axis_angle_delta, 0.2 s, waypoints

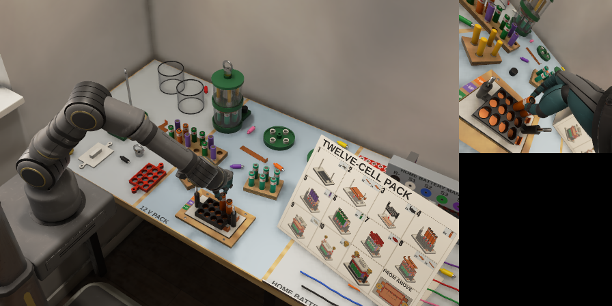R 359 -336 907, 0 0 -100, 100 0 0, 7, tips 13 25 104, 13 51 105, 6 38 52. Base. Camera -459 -913 2029, 60 40 -69, 56 -83 0

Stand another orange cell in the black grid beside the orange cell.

position: 0.0 0.0 -1.1; rotation: -0.95 -0.23 -0.20 0.1; gripper: 0.0; thumb: 0.0 0.9 -0.2; index: 0.1 -0.9 -0.3; middle: 0.0 0.0 0.0
base: 0.0 0.0 0.0
